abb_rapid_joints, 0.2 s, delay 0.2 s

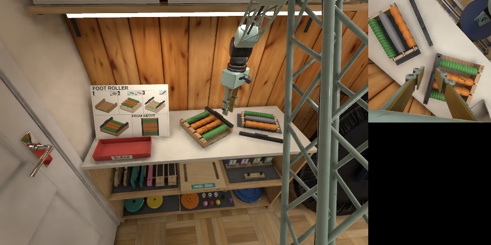R joints 9 35 99 -1 46 -44, 796 -120 127, -1 -1 -100, -59 81 0, 40. Torso joints 6. Base. Head -5 40. Camera 65 203 665, 76 -7 -64, -9 -100 0
MoveAbsJ [8.6,35.0,99.1,-1.0,46.5,-44.1], vmax, fine, tool0;
g_MoveTo 40.0;
Set_torso [5.8];
Set_base [0.0,0.0,0.0];
Set_head [-5.1,40.1];

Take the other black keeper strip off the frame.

MoveAbsJ [5.6,37.1,97.2,-0.3,45.5,-34.6], vmax, fine, tool0;
Set_head [-5.2,40.1];
